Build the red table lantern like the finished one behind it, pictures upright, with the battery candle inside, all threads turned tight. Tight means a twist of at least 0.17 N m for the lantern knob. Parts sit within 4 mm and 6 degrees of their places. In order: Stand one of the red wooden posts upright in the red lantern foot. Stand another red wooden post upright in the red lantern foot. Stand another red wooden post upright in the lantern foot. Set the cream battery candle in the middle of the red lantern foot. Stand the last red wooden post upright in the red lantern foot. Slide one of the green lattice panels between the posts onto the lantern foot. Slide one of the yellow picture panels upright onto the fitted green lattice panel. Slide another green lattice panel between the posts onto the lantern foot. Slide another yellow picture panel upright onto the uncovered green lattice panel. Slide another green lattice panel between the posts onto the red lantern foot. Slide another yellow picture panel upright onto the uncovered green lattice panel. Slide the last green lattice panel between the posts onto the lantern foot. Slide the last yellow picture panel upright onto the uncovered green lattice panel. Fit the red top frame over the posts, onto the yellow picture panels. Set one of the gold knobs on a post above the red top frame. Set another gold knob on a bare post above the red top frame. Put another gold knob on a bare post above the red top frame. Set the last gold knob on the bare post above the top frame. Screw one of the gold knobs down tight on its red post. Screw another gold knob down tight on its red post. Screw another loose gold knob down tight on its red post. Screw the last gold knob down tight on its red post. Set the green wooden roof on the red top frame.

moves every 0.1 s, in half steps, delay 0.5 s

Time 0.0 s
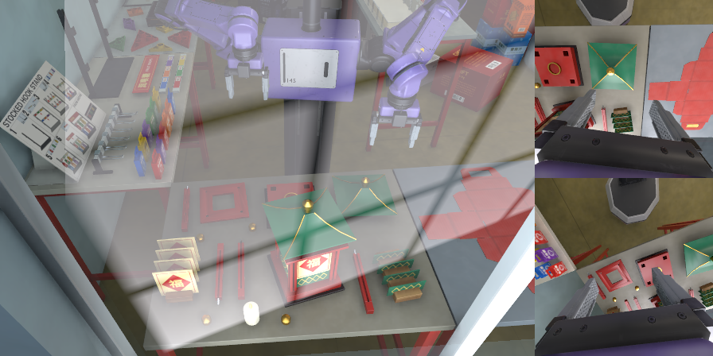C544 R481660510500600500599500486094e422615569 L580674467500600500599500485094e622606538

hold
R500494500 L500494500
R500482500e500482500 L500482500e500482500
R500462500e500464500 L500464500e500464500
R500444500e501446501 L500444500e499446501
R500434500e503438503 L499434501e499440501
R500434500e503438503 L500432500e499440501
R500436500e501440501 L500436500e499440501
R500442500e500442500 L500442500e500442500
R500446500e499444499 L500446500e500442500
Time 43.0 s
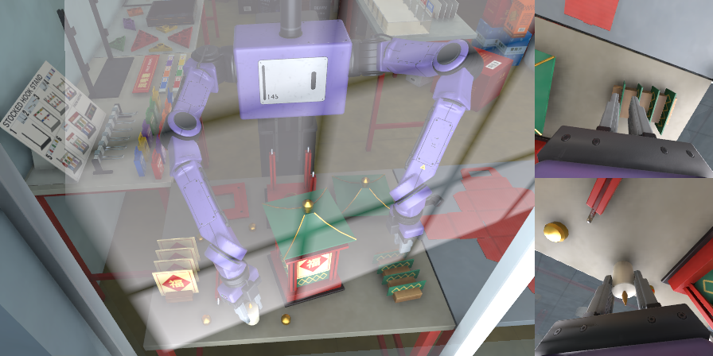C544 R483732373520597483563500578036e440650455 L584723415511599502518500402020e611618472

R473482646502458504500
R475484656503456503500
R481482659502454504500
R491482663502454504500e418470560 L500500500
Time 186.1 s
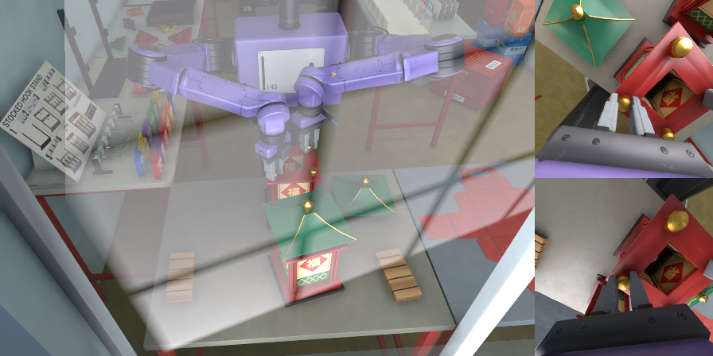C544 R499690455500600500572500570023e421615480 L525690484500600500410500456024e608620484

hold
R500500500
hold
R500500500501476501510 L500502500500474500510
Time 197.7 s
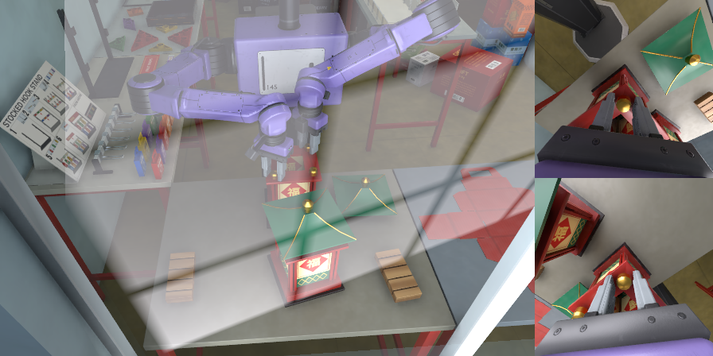C544 R499690455500600500407500536033e418635476 L525691483500600500577500437033e599597494

R500500500500444500467 L500500500500444500467
R500500500500520500500 L500500500500522500500
R501500499500586500500e497472500 L501500499500586500500e540532467
R501500499500630500500 L503500500500630500500
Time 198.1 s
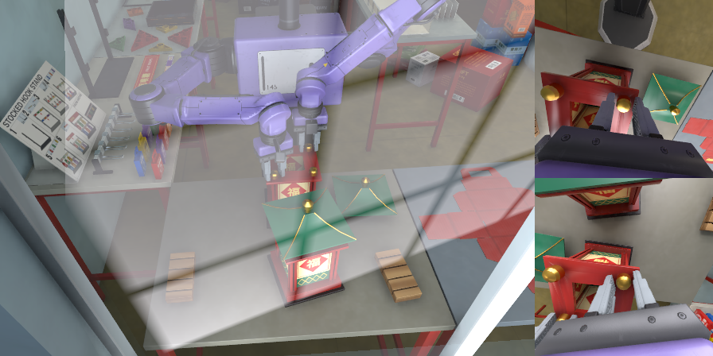C544 R499690455500600500412500453033e418643476 L525691483500600500599500517033e591586501

R501500499500650500500e496454502 L503500500500650500500e564562445
R500500500500656500500 L501500499500656500500
R500500500499658501500e499450504 L500500500500658500500e555570448
R500500500499658501500 L499500499500658500500
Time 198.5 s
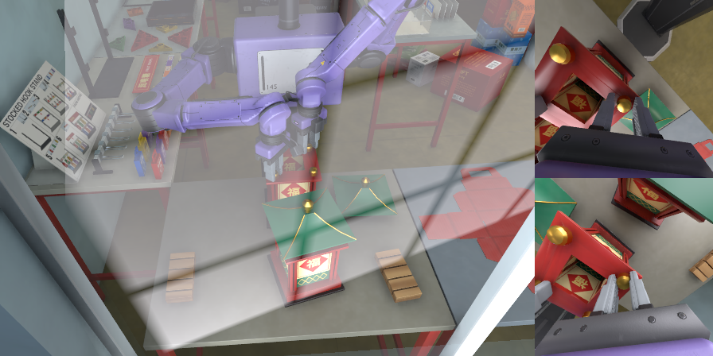C544 R499690455500600500439500421023e419647476 L525691484500600500582500557033e585582506

R500500500500658500500e502452504 L500500500500658500500e544572457
R500500500500658500500 L500500500500656500500
R500500500500658500500e504452507 L500500500500656500500e536572465
R500500500500658500500 L500500500500656500500
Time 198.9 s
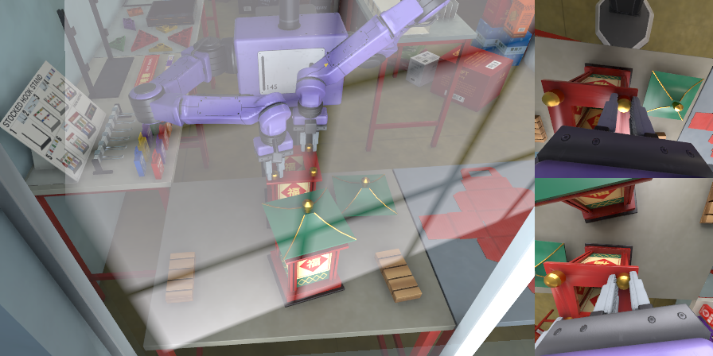C544 R499690455500600500402500481023e418640476 L525691484500600500599500487024e594590498

R500500500500658500500e509450508 L500502500500658500500e528572471
R500500500500658500500 L501500499500658500500
R500500500500658500500e511450508 L500500500500658500500e521570476
R500500500500658500500 L500500500500658500500
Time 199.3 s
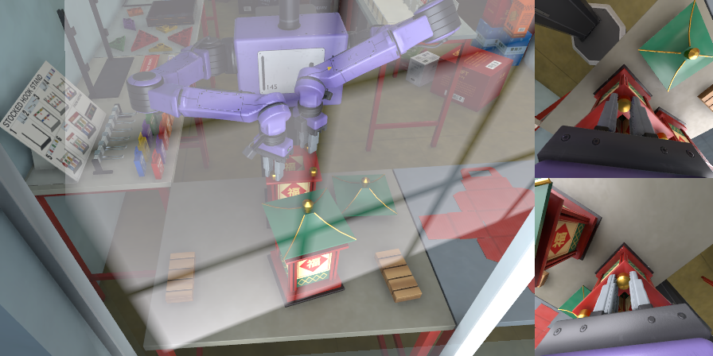C544 R499690455500600500421500562023e418632477 L525691484500600500555500417024e601601491

R500500500500658500500e514450511 L500500500500658500500e514568480
R499500501500658500500 L500502500500658500500
R499500501500658500500e519448515 L500502500500658500500e510566484
R500500500500658500500 L500502500500658500500
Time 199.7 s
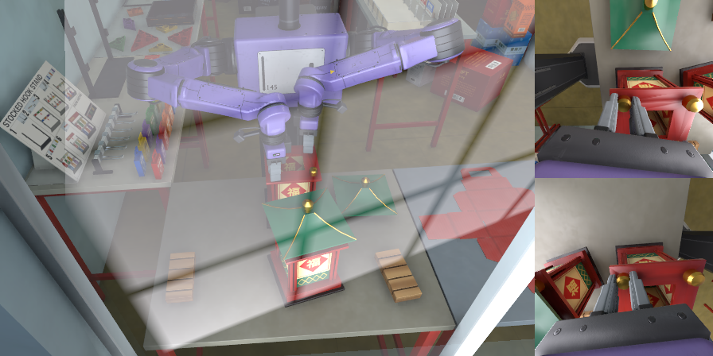C544 R499690455500600500495500600023e419624478 L525691484500600500474500403024e605611487

R500500500500650500500e524448518 L500500500500650500500e505562489
R500500500500610500500 L500500500500610500500
R500500500500564500500 L500500500500564500500
hold
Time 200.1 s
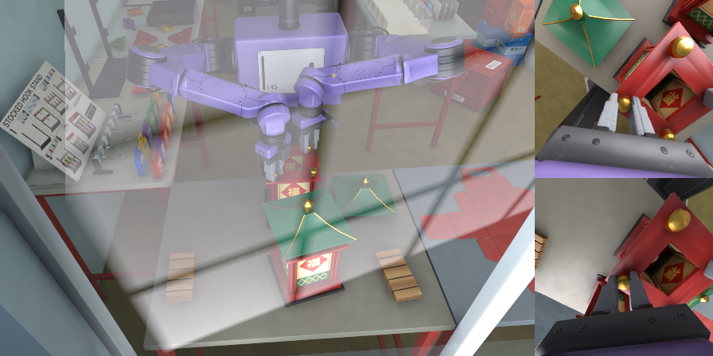C544 R499690455500600500572500570023e421616480 L525691483500600500410500456024e608622483

L500500500
hold
hold
R500500500500452500510 L500500500500452500510e500480503
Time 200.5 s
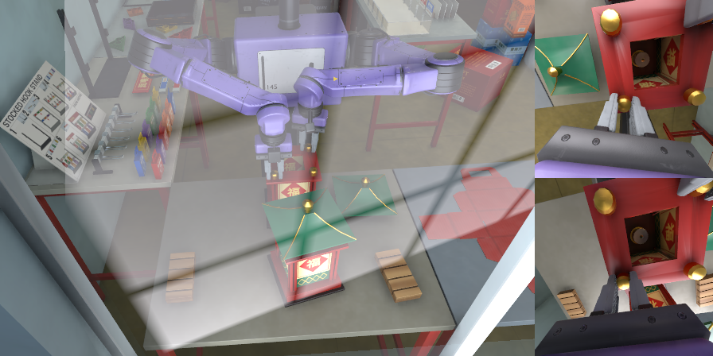C544 R499691455500600500600500497023e425607483 L525691483500600500406500534024e609631482

R500500500500404500500 L500500500500404500509e497464506
R500500500500362500500 L500500500500362500500
R497500500500346500500e476558482 L500500500500346500500e492440511
R500500500500342500500 L500500500500340500500
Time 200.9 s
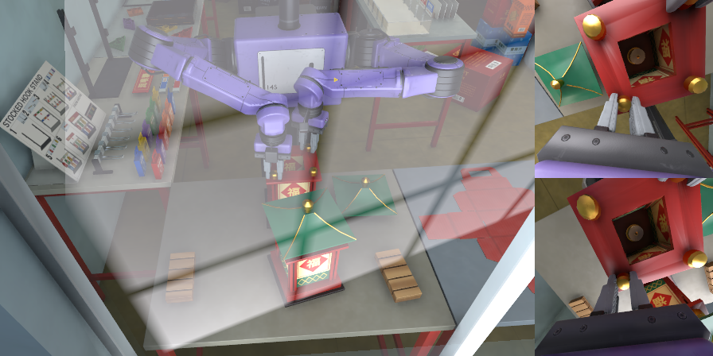C544 R499691455500600500599500486023e426606483 L525691483500600500410500544024e609632482

R500500500500340500500e480560483 L500500500500338500500e488438516
R500500500500340500500 L500500500500338500500
R500500500500338500500e484560488 L500498500501338501500e485438519
R500500500500338500500 L500498500501338501500
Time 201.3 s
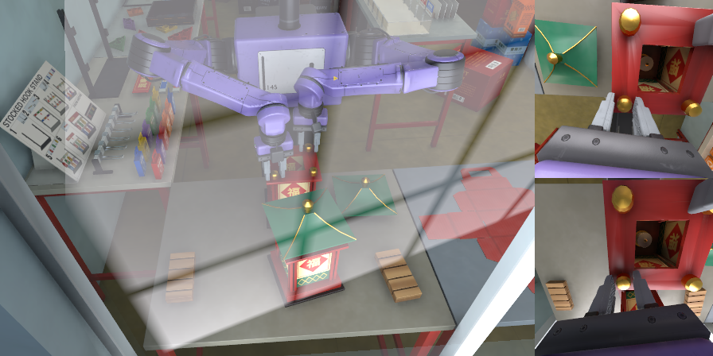C544 R499691455500600500594500533033e424610482 L525691483500600500400500498034e609628482

R500500500500338500500e488558489 L500498500501338501500e481436523
R500502500500340500500 L500500500500340500500
R500500500500340500500e493556493 L500500500500340500500e472434529
R500500500500340500500 L500500500500340500500
